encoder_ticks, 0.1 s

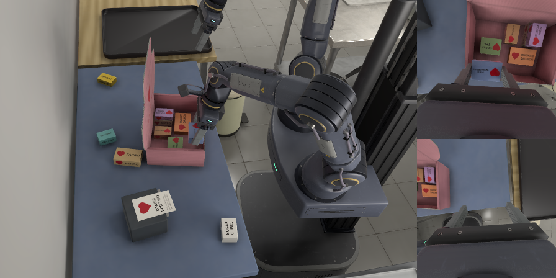R joints 28 -2 20 106 -17 55 -9, 428 -320 173, 34 3 -94, 9 -100 0, 91. L joints -7 29 33 106 -50 58 62, 447 44 96, 29 0 -96, -4 -100 -1, 64. Torso joints 307. Base. Camera 523 818 926, -10 -66 -74, -99 7 7
2365,2024,2278,3249,1859,2668,1943,91,1971,2376,2423,3254,1476,2712,2754,64,307,0,0,2048

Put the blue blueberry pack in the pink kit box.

2366,2024,2277,3249,1860,2669,1942,91,1956,2437,2384,3273,1414,2644,2802,62,307,0,0,2048
